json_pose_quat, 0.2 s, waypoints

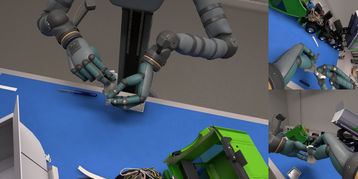R 509 3 159, 18 75 -64, 85 21 48, 0, tips 16 38 124, 24 52 126, 6 53 124, -10 43 56, -22 41 51. L 541 19 120, 39 -88 -27, -69 -48 54, 0, tips 15 -44 123, 21 -54 126, 5 -52 125, -13 -49 123, -27 -49 109. Camera 1037 115 747, -65 -5 -76, -18 98 9
{"right": {"position": [0.509, 0.003, 0.159], "rotation": [0.135, -0.485, -0.765, -0.402], "gripper": 0.000, "thumb": [0.016, 0.038, 0.124], "index": [0.024, 0.052, 0.126], "middle": [0.006, 0.053, 0.124], "ring": [-0.010, 0.043, 0.056], "little": [-0.022, 0.041, 0.051]}, "left": {"position": [0.541, 0.019, 0.120], "rotation": [0.461, 0.767, -0.219, 0.388], "gripper": 0.000, "thumb": [0.015, -0.044, 0.123], "index": [0.021, -0.054, 0.126], "middle": [0.005, -0.052, 0.125], "ring": [-0.013, -0.049, 0.123], "little": [-0.027, -0.049, 0.109]}}

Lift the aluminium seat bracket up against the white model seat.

{"right": {"position": [0.509, 0.003, 0.155], "rotation": [0.125, -0.474, -0.768, -0.412], "thumb": [0.024, 0.083, 0.094], "index": [0.015, 0.023, 0.109], "middle": [0.004, 0.032, 0.110]}, "left": {"position": [0.539, 0.017, 0.125], "rotation": [0.468, 0.766, -0.213, 0.386], "thumb": [0.014, -0.082, 0.098], "index": [0.018, -0.019, 0.104], "middle": [0.005, -0.037, 0.116], "ring": [-0.011, -0.042, 0.119]}}
